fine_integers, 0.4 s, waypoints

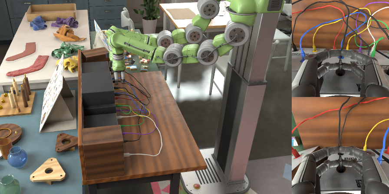R 604 -303 112, 0 0 -100, -1 100 0, 0, tips 18 -7 131, 18 4 130, -18 11 130, -18 -11 129. L 603 -72 161, 0 0 -100, -1 100 0, 0, tips 18 8 130, 18 -6 130, -18 -11 129, -18 11 129. Base. Camera 734 1473 1022, -15 -84 -53, -98 17 1
60447,-30310,11199,123,-31397,-20,0,1846,-701,13054,1842,425,13008,-1842,1102,12951,-1842,-1076,12921,60345,-7222,16062,126,-31385,45,0,1837,753,12980,1842,-591,13006,-1842,-1051,12881,-1842,1130,12906,0,0,0

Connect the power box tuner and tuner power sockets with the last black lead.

61802,-30244,11705,157,-31443,1,0,1794,797,11943,1842,-1644,11305,-1842,-1102,11491,-1842,1118,11423,61610,-7156,16500,101,-31414,40,0,1833,-649,11960,1842,1682,11278,-1842,996,11466,-1842,-987,11471,11,0,0
